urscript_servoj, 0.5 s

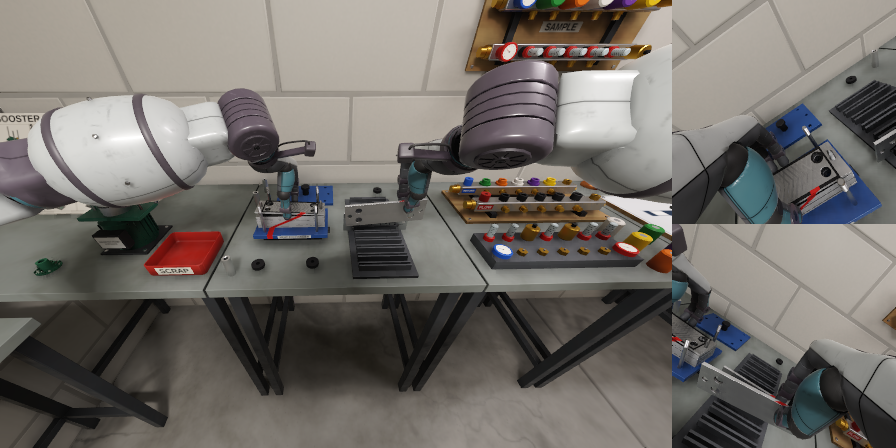R joints 150 59 -102 133 57 -76 80, 678 -166 975, 19 1 -98, 98 0 19, 0, tips 21 46 153, 29 65 155, 5 67 153. L joints 126 45 -82 113 59 -83 68, 775 109 910, -1 0 -100, -100 1 1, 56, tips 21 -18 153, 30 -95 155, 5 -95 155. Torso joints 268. Base. Head -1 37. Camera 268 -2 1229, 79 -2 -61, -2 -100 0
servoj([2.6254, 1.0237, -1.7847, 2.3281, 0.9985, -1.3183, 1.4050]) # right
rq_move(255) # right
set_thumb([0.021, 0.046, 0.153]) # right
set_index([0.029, 0.065, 0.155]) # right
set_middle([0.005, 0.067, 0.153]) # right
servoj([2.2037, 0.7858, -1.4308, 1.9755, 1.0267, -1.4475, 1.1844]) # left
rq_move(134) # left
set_thumb([0.021, -0.018, 0.153]) # left
set_index([0.030, -0.095, 0.155]) # left
set_middle([0.005, -0.095, 0.155]) # left
set_torso([0.268])
set_base([0.000, 0.000, 0.0000])
set_head([-0.0245, 0.6536])

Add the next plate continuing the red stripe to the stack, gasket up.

servoj([2.5501, 0.9488, -1.7756, 2.4151, 0.5715, -1.4068, 1.6134]) # right
set_thumb([0.023, 0.061, 0.148]) # right
set_index([0.029, 0.054, 0.150]) # right
set_middle([0.006, 0.063, 0.152]) # right
servoj([2.3132, 0.6985, -1.3863, 1.8361, 1.2359, -1.5599, 1.1025]) # left
rq_move(83) # left
set_thumb([0.021, -0.006, 0.153]) # left
set_index([0.030, -0.109, 0.155]) # left
set_middle([0.005, -0.109, 0.155]) # left
set_base([0.000, 0.000, -0.0001])
set_head([-0.0256, 0.6536])
